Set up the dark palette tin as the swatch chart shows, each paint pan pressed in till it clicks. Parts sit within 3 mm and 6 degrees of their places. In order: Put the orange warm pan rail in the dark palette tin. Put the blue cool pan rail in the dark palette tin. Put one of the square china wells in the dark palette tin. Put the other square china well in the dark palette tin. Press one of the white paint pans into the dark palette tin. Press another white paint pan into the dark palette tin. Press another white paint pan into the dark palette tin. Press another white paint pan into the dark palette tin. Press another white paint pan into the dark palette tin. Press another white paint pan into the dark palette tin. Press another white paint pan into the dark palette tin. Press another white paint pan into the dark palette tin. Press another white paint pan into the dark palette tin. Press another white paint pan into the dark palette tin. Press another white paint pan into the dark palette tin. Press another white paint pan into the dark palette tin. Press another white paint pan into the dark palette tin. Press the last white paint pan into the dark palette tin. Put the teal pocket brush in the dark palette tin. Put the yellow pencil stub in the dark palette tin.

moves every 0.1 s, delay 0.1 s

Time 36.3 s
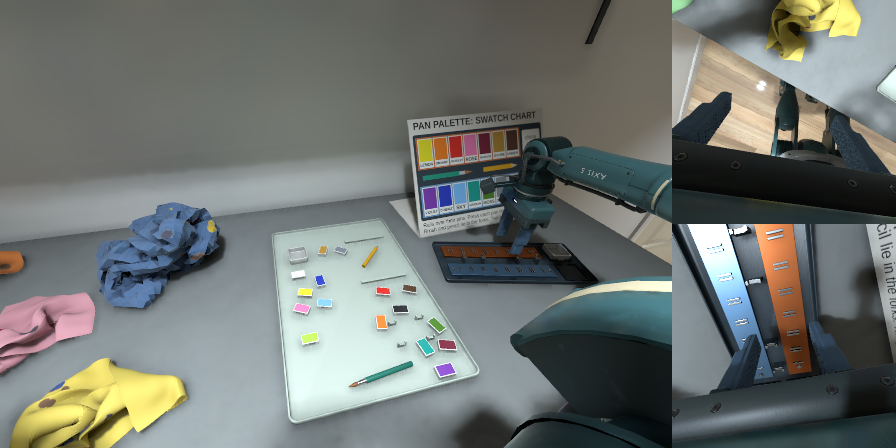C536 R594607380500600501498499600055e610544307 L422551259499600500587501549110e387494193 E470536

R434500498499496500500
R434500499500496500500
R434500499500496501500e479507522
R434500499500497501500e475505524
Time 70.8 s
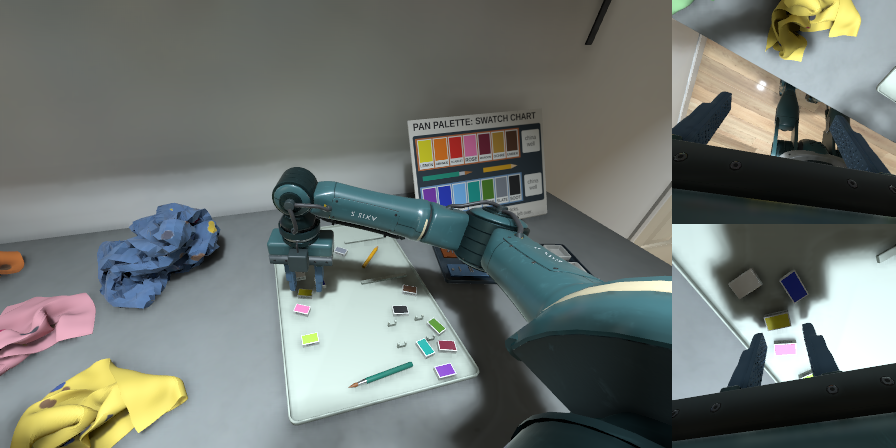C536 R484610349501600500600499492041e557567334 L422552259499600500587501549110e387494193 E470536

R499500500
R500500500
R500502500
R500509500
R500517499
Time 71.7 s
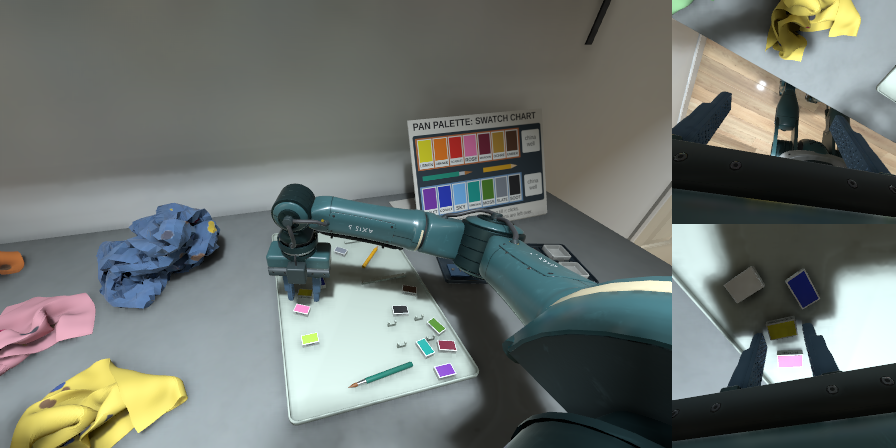C536 R484617349500600500600500493041e558570333 L422552259499600500587501549110e387494193 E470536

hold
R500500500500500500478
hold
hold
hold
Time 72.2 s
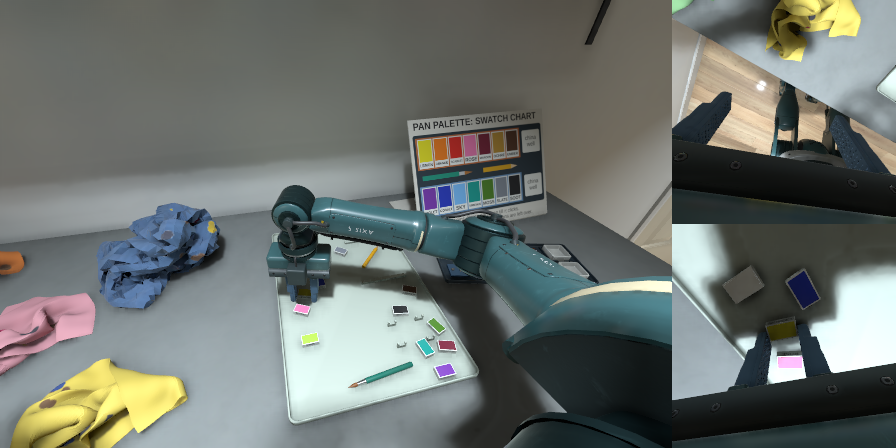C536 R484617348500600500600500493029e558570333 L422552259499600500587501549110e387494193 E470536

hold
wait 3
R500492500
R502483501500501500500
R512477505500506500500
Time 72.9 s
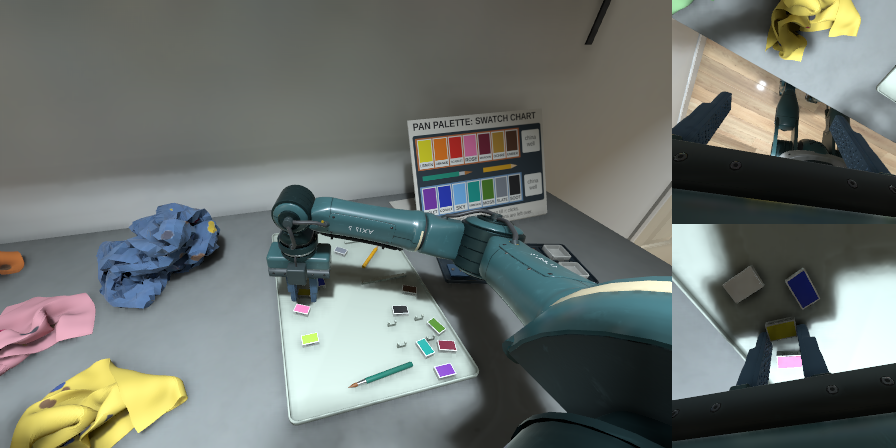C536 R484615349500600500600500492029e558569333 L422552259499600500587501549110e387494193 E470536

R525477510500511500500
R542484517499518500500
R555494522499525500500
R561500525500529500500
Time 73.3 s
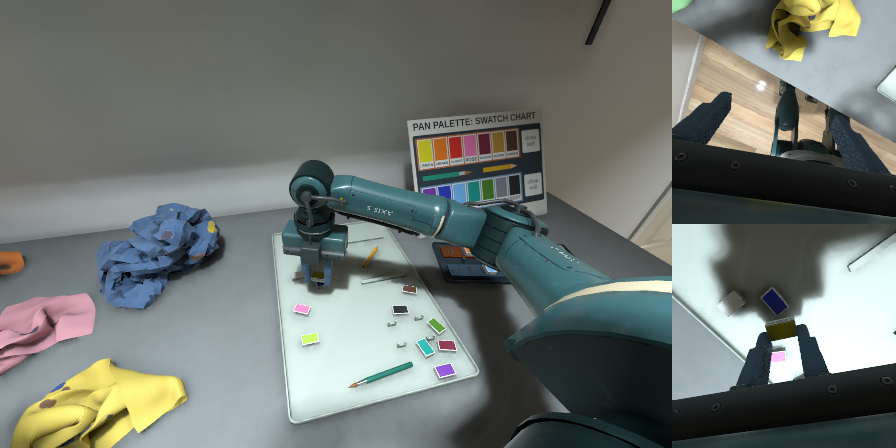C536 R498607354500600500596500472029e572565331 L422552259499600500587501549110e387494193 E470536

R561500525500530500500
R561500524500532499500
R561500524500533499500
R561500524500533499500
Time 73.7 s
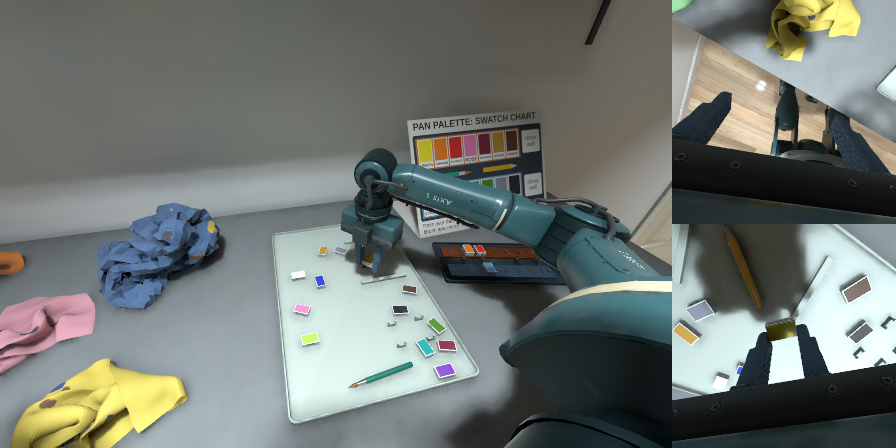C536 R524607364500600500573500432029e590560324 L422552259499600500587501549110e387494193 E470536

R561500525500532500500
R561500525501532500500
R560500525501531499500
R559501524500529499500
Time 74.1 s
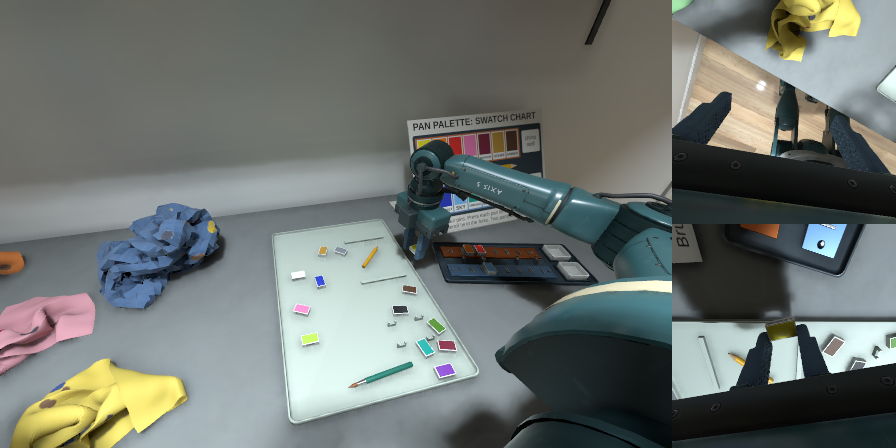C536 R551607375500600500533500406029e600554317 L422552259499600500587501549110e387494193 E470536

R556504523500526500500
R541511517501519500500
R523516509501512499500
R510512503500506499500
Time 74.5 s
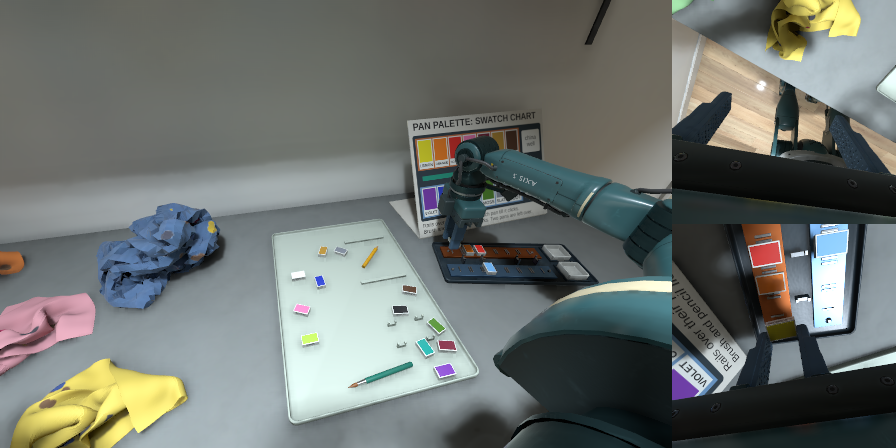C536 R571610383500600500500500400029e603553314 L422552259499600500587501549110e387494193 E470536

R502504501500502500500
hold
hold
hold
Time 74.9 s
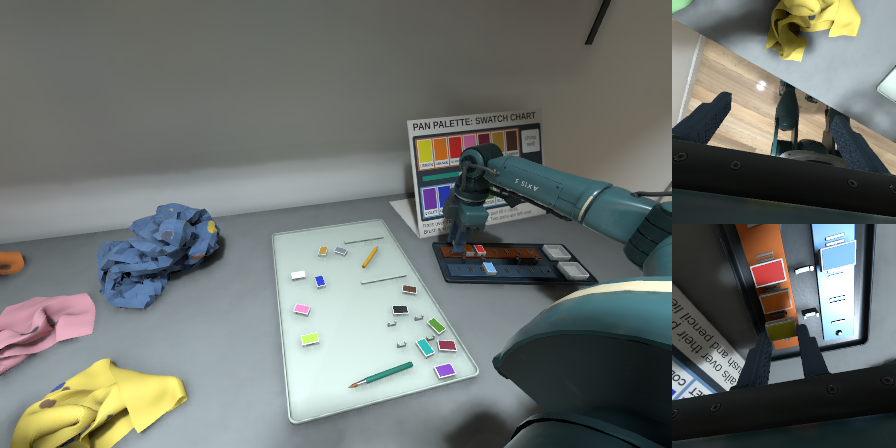C536 R572612383500600500496500400029e603553314 L422552259499600500587501549110e387494193 E470536

hold
R500501500
R499504500
R499505500
R500505500
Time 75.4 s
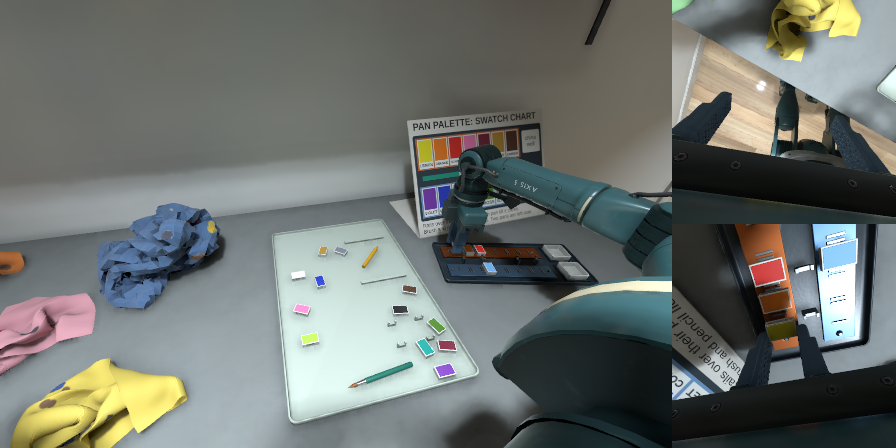C536 R572614383500600500496500400029e603554314 L422552259499600500587501549110e387494193 E470536

R500505500
R500506500
R500506500
R500505500
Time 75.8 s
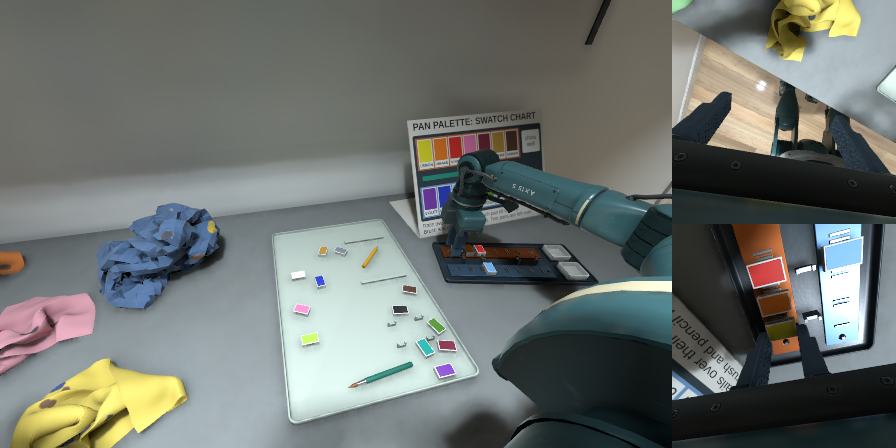C535 R572616383500600500496500400029e602554315 L422552259499600500587501549110e387494193 E470536

R500507500
R500509500
R500511500
R500501501500500500500
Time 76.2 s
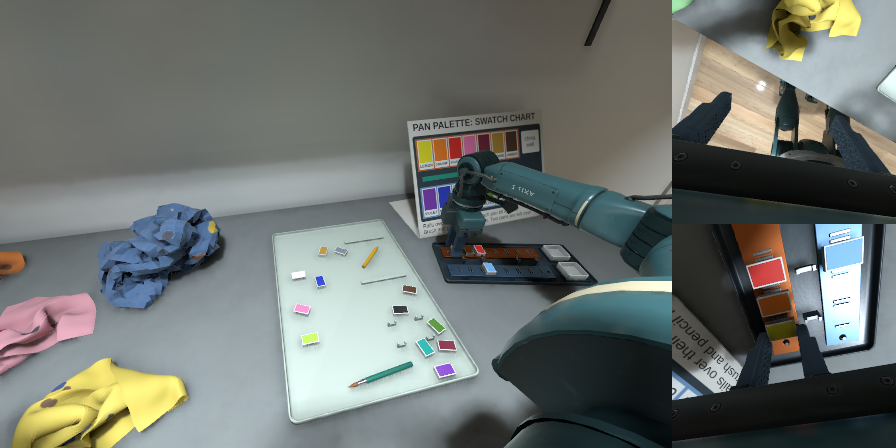C535 R572616384500600500496500400029e602555315 L422552259499600500587501549110e387494193 E470536

hold
hold
hold
R500501501
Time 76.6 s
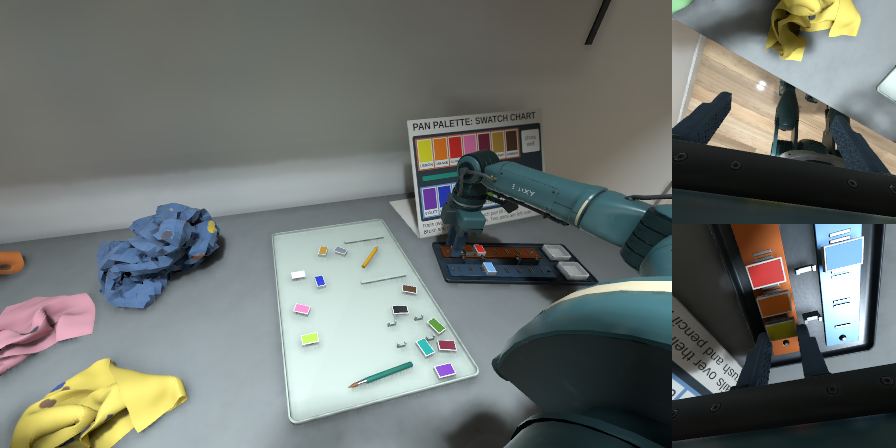C535 R572616383500600500496500400029e602554315 L422552259499600500587501549110e387494193 E470536

hold
R500501501500500500510
R500501500500500500506
hold
R500494500
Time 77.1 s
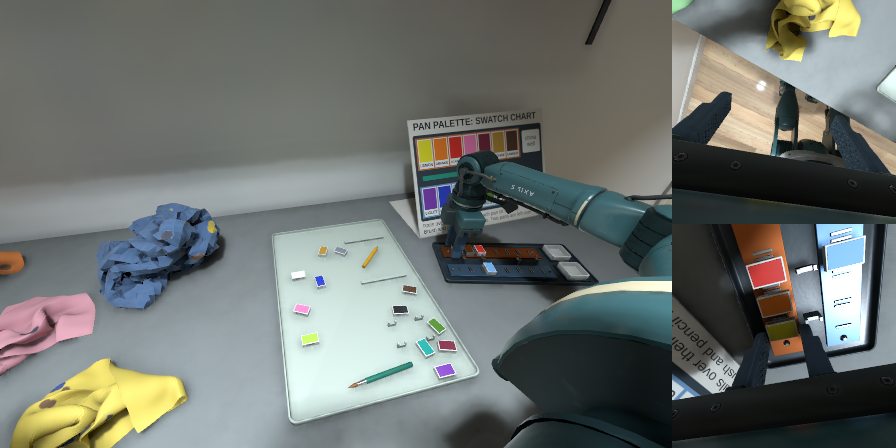C536 R572616383500600500496500400035e602554314 L422552259499600500587501549110e387494193 E470536

R500486500
R490483500500496500500
R474484500500491500500
R457489500500482500500
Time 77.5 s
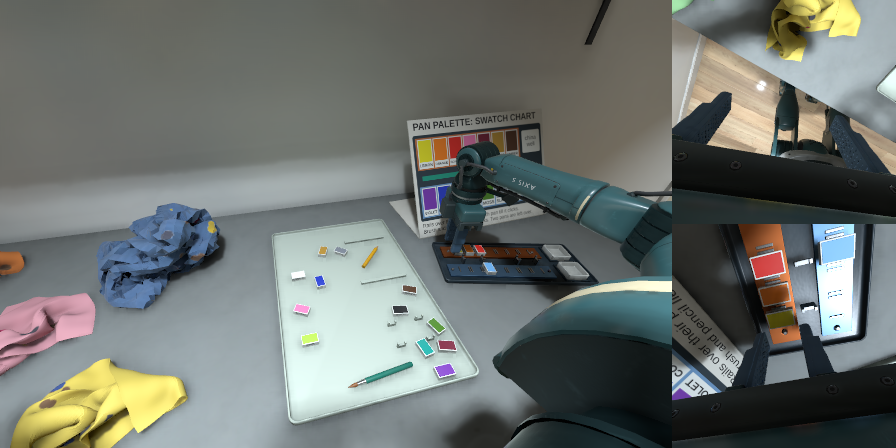C535 R567610383500600500502500400035e601554316 L422551259499600500587501549110e387494193 E470536

R445495500500474500493
R439500500500468500500
R438501500500466500500
R439500500500466500500
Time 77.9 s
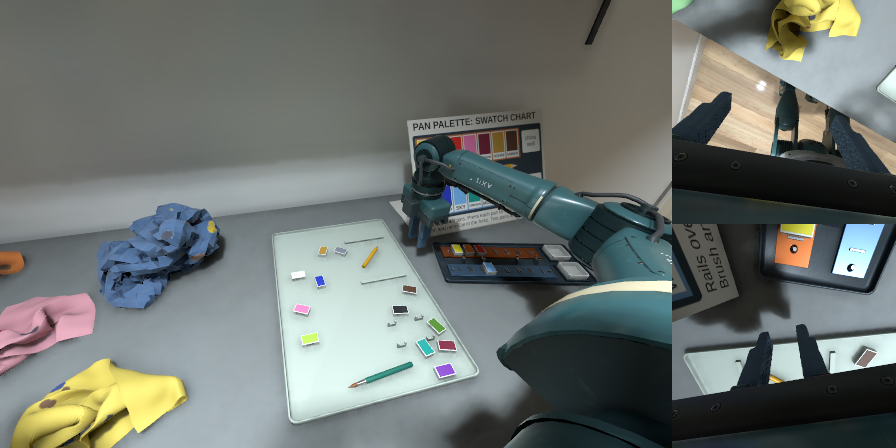C536 R542609383500600500545500411028e589560324 L422552259499600500587501549110e387494193 E470536

R441500500500466500500
R442500500500466500500
R441500500500466500500
R440500500500467500500
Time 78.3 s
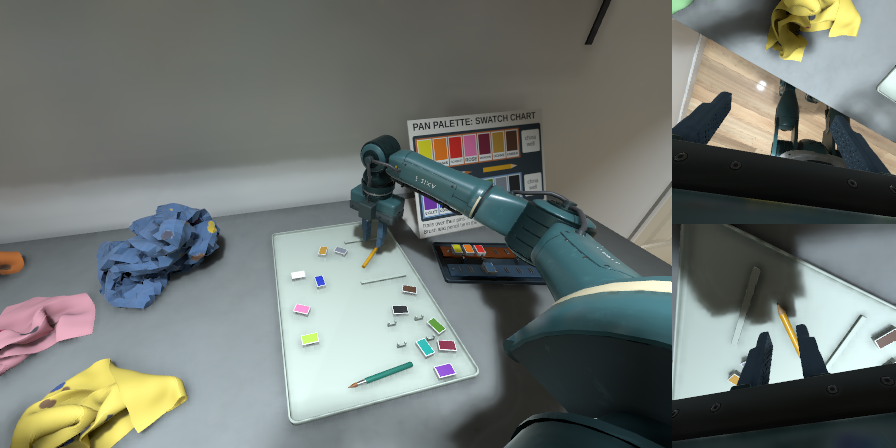C536 R517609384500600500583500444028e571563332 L422552259499600500587501549110e387494193 E470536

R440501500500469500500
R448501500500474501500
R462503499500482501500
R478503500500490500500
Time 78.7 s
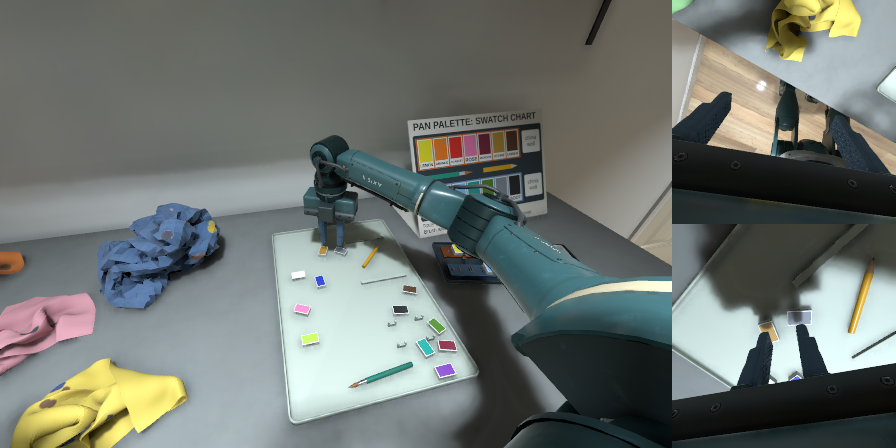C536 R495609384500600500598500479028e553562336 L422552259499600500587501549110e387494193 E470536

hold
hold
R500500500
hold
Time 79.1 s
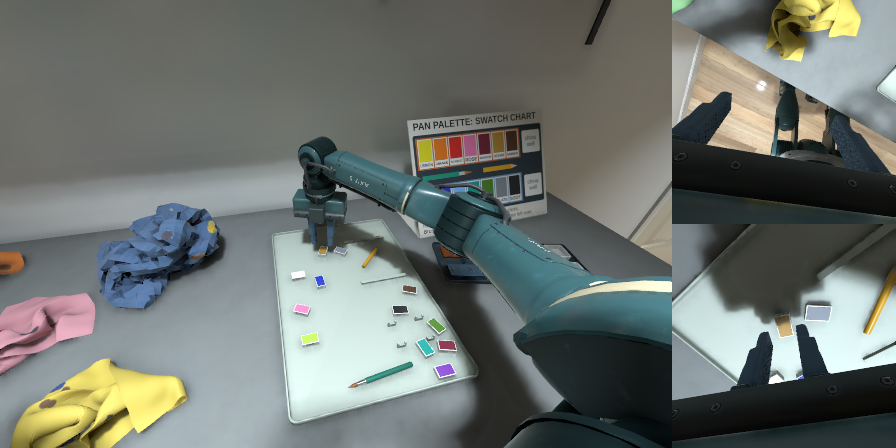C536 R493610384500600500598500482028e551562336 L422552259499600500587501549110e387494193 E470536

R500506500
R500514500
R500518500
R500516499
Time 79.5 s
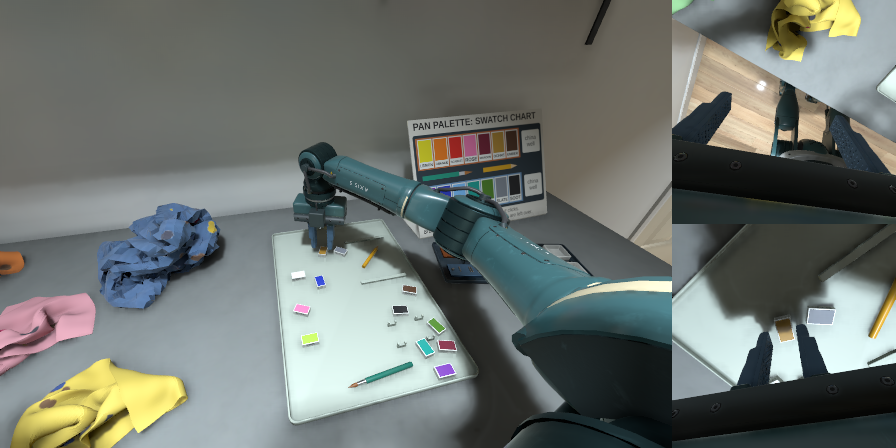C536 R493614384500600500598500482028e550564336 L422552259499600500587501549110e387494193 E470536

R500510499
R500504500
hold
R500500500500500500481
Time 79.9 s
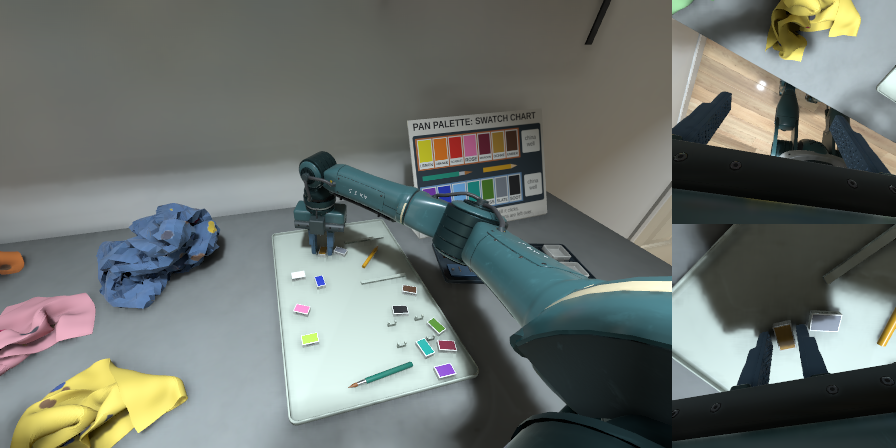C536 R493617384500600500598500482028e550565336 L422552259499600500587501549110e387494193 E470536

hold
hold
hold
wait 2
R500492500
